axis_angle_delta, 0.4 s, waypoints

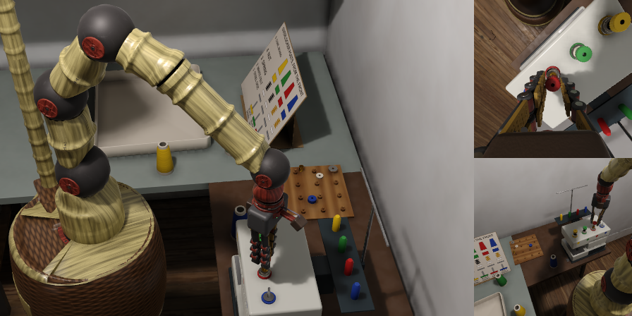R 342 -340 290, 0 1 -100, 88 48 1, 24. Base. Camera -168 -1185 1521, 33 65 -69, 89 -46 0

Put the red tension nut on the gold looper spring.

position: 0.0 0.0 -1.0; gripper: 2.2
base: 0.0 0.0 0.0
